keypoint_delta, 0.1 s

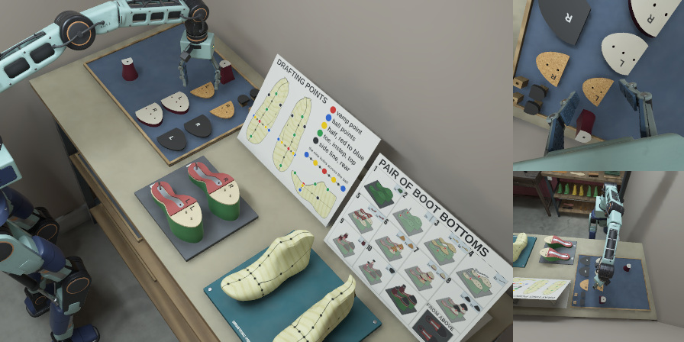R -173 1258 1411, -1 100 0, -99 -1 14, 91. Base. Camera 1323, 1 77 64, 100 -1 0

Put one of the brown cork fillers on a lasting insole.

R501508501
